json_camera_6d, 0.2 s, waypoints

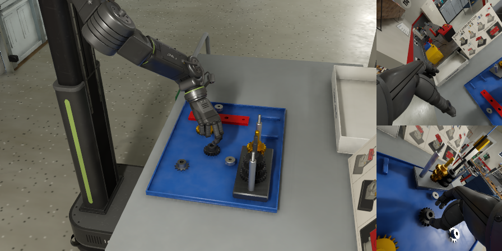R 67 32 1226, 6 83 55, 52 44 -73, 31, tips 13 18 104, 20 61 105, 5 62 105, -8 34 55, -18 33 50. L 135 -446 1158, 4 81 58, -98 -10 20, 81, tips 13 10 103, 18 -89 104, 3 -90 105, -11 -90 102, -24 -88 86. Base. Camera 797, -4 -82 -58
{"right": {"position": [0.067, 0.032, 1.226], "rotation": [0.850, -0.330, 0.411, 0.524, 0.445, -0.727], "gripper": 0.031, "thumb": [0.013, 0.018, 0.104], "index": [0.020, 0.061, 0.105], "middle": [0.005, 0.062, 0.105], "ring": [-0.008, 0.034, 0.055], "little": [-0.018, 0.033, 0.050]}, "left": {"position": [0.135, -0.446, 1.158], "rotation": [-0.219, 0.573, -0.790, -0.975, -0.098, 0.199], "gripper": 0.081, "thumb": [0.013, 0.010, 0.103], "index": [0.018, -0.089, 0.104], "middle": [0.003, -0.090, 0.105], "ring": [-0.011, -0.090, 0.102], "little": [-0.024, -0.088, 0.086]}, "base": [0.000, 0.000, 0.000]}

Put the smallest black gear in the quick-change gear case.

{"right": {"position": [0.067, 0.039, 1.231], "rotation": [0.850, -0.330, 0.411, 0.524, 0.445, -0.727], "gripper": 0.035, "thumb": [0.013, 0.016, 0.104], "index": [0.020, 0.063, 0.105], "middle": [0.005, 0.064, 0.105], "ring": [-0.008, 0.034, 0.055], "little": [-0.018, 0.033, 0.050]}, "left": {"position": [0.134, -0.446, 1.157], "rotation": [-0.219, 0.573, -0.790, -0.975, -0.098, 0.199], "gripper": 0.081, "thumb": [0.013, 0.010, 0.103], "index": [0.018, -0.089, 0.104], "middle": [0.003, -0.090, 0.105], "ring": [-0.011, -0.090, 0.102], "little": [-0.024, -0.088, 0.086]}, "base": [0.000, 0.000, 0.000]}
